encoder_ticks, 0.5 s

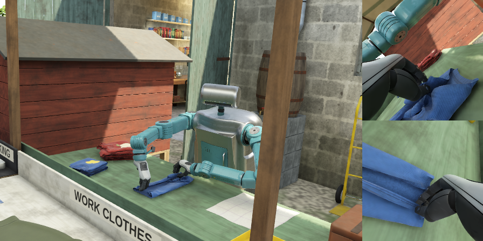R joints 103 -9 -86 21 95 -78 -45, 656 -24 25, -10 -36 -93, 26 89 -38, 0, tips 15 43 122, 21 55 125, 4 54 124. L joints 69 45 -76 119 106 -24 -46, 414 -24 36, 2 -61 -79, -2 79 -61, 0, tips 16 -43 122, 21 -58 125, 4 -55 124. Torso joints 167. Base. Camera 1714 1291 718, -69 -70 -20, -72 69 6
3217,1943,1068,2281,3134,1157,1531,0,15,43,122,21,55,125,4,54,124,2835,2556,1189,3408,3253,1774,1528,0,16,-43,122,21,-58,125,4,-55,124,167,0,0,2048

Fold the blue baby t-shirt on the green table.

3214,1945,1075,2285,3136,1166,1531,15,15,32,125,21,61,126,4,62,125,2830,2566,1196,3413,3262,1768,1519,15,15,-30,125,21,-63,125,4,-63,125,167,0,0,2048
